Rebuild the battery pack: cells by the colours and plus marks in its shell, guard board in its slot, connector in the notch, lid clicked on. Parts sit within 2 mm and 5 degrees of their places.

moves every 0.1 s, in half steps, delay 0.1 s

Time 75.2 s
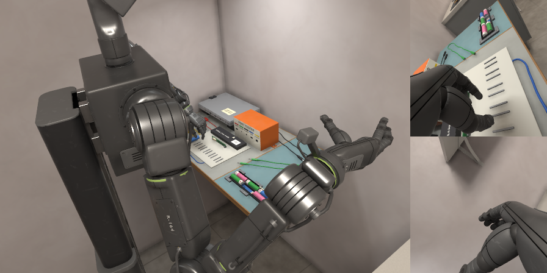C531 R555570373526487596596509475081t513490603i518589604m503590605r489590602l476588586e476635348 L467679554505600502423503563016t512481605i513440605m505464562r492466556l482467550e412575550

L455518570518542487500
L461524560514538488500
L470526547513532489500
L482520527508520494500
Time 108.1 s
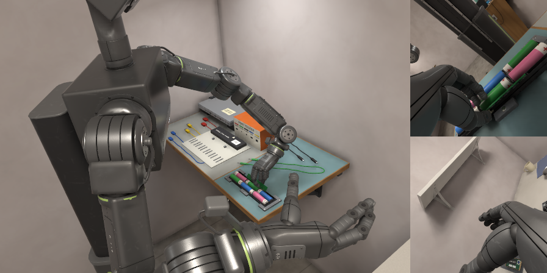C531 R529570330560487579580509441081t513490603i518589604m503590605r489590602l476588586e446634336 L525688473486596477582525552015t512475604i520447605m505447606r491466555l482467550e501601512

L494498496
L494498496
L496498497t500500501
Lt499503501
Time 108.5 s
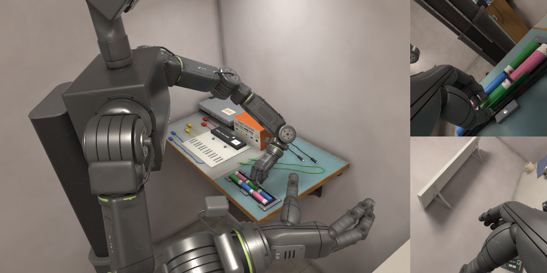C531 R529570330560487579580509441081t513490603i518589604m503590605r489590602l476588586e446634336 L524687473486596477582525552012t514471604i520447605m505447606r491466555l482467550e501601512

hold
hold
L490500507
L481500516e496492513
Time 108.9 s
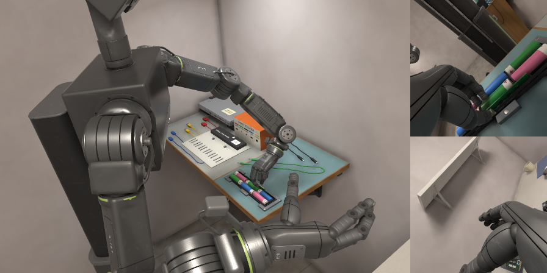C531 R529570330560487579580509441081t513490603i518589604m503590605r489590602l476588586e446634336 L524687473485596477582525552015t513474605i520447605m505447606r491466555l482467550e501601512

L474500524500502500500
L473500522
L479502515
L484502504
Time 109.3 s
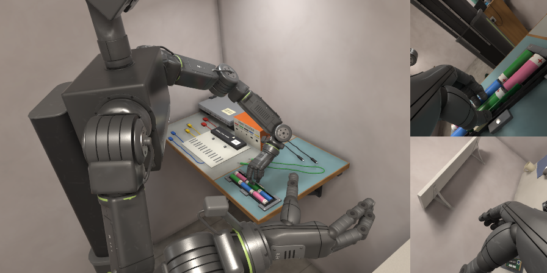C531 R529570330560487579580509441081t513490603i518589604m503590605r489590602l476588586e446634336 L520687476485596477582525551015t513474605i520447605m505447606r491466555l482467550e500599515

L488502499
L495500498
L498494501
L504488504
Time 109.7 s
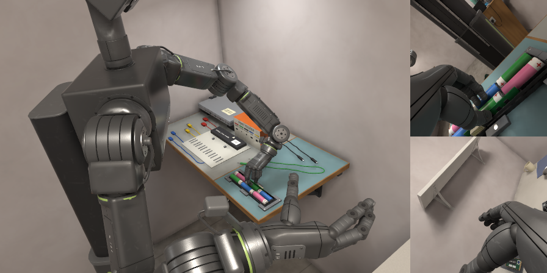C531 R529570330560487579580509441081t513490603i518589604m503590605r489590602l476588586e446634336 L519688476485596477582525551015t513474605i520447605m505447606r491466555l482467550e499599516

L504478503
L501474502
L497478499
hold
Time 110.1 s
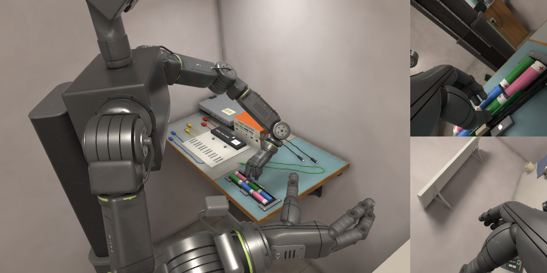C531 R529570330560487579580509441081t513490603i518589604m503590605r489590602l476588586e446634336 L519685477485596477583525551015t513474605i520447605m505447606r491466555l482467550e499598518

hold
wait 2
Lt500501500i500498501m500500499
Lt500508502i499489503m500507494
Lt499521502i498477502m499516480
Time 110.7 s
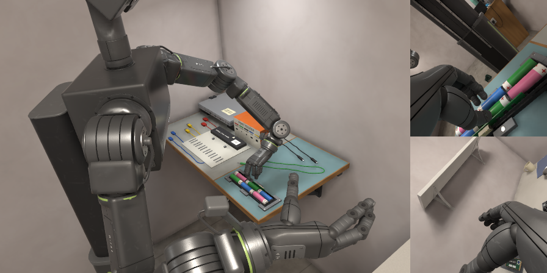C531 R529570330560487579580509441081t513490603i518589604m503590605r489590602l476588586e446634336 L519684477485596477582525551015t513475605i520447605m505447605r491466555l482467550e498597519

Lt500530499i496471499m500516467
Lt500527497i493476496m500506468
Lm501501481
Lm501501493
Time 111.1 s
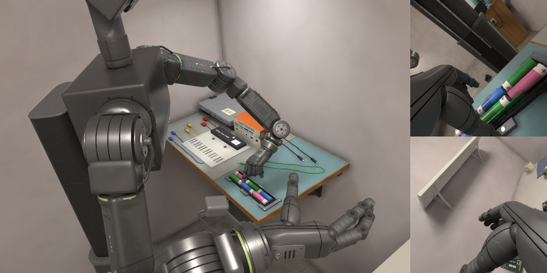C531 R529570330560487579580509441081t513490603i518589604m503590605r489590602l476588586e446634336 L519684476485596477582525551055t512506605i515414605m505463568r491466555l482467550e498597519

Lm500500496
hold
Lm500499498
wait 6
L496484506t500492501i500505501
